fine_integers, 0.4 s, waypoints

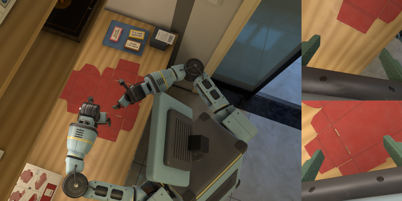R 543 33 171, 39 18 -90, 24 -97 -9, 110. L 498 220 232, -4 -2 -100, -66 -75 4, 110. Base. Camera 118 323 1591, 21 -27 -94, -65 -75 7
54332,3260,17085,-29149,-3323,-6278,11000,49819,21972,23203,29082,-10928,-419,11000,0,0,0

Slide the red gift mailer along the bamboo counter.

56411,-1267,9531,-26910,-8135,-8935,11000,49823,21960,23169,29085,-10929,-429,11000,5,-14,0
